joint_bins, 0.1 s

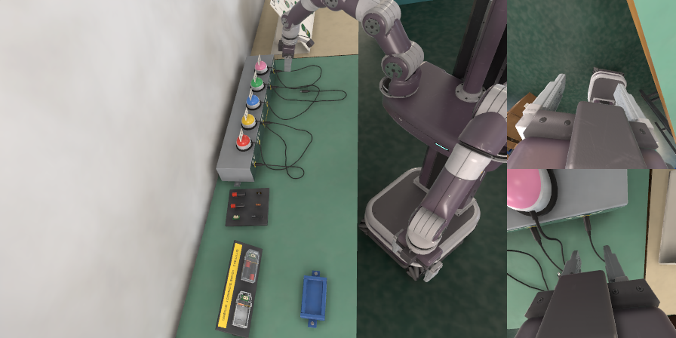R joints 78 34 25 72 9 40 -39, 190 -678 68, 13 -13 -98, -71 -71 0, 44. L joints 10 34 9 90 0 47 -10, 498 262 102, 0 0 -100, 0 -100 0, 94. Torso joints 639. Base. Camera 902 432 1097, -21 -58 -79, -80 56 -20

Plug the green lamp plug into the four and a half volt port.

128 113 136 145 130 118 125 121 128 128 128 128 128 128 128 255 128 128 128 128
